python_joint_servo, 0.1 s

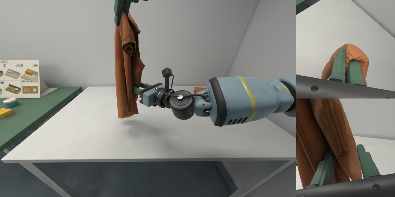R joints 146 27 -113 107 -12 -32 -58, 632 45 1032, 70 71 -3, 71 -70 0, 39. L joints 167 -3 -89 43 -106 110 69, 618 85 1258, 57 41 -71, 57 -82 -1, 4. Torso joints 288. Base. Head 0 31. Camera 239 0 1212, 85 0 -52, 0 -100 0
right.servo_j([2.540, 0.472, -1.975, 1.870, -0.203, -0.567, -1.020])
right.gripper.move(0.039)
left.servo_j([2.911, -0.060, -1.554, 0.746, -1.843, 1.918, 1.204])
left.gripper.move(0.004)
torso.move(0.288)
base.move(0.000, 0.000, 0.000)
head.move(0.000, 0.547)

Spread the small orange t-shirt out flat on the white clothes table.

right.servo_j([2.538, 0.468, -1.973, 1.861, -0.204, -0.563, -1.020])
right.gripper.move(0.000)
left.servo_j([2.912, -0.062, -1.555, 0.745, -1.844, 1.919, 1.205])
left.gripper.move(0.000)
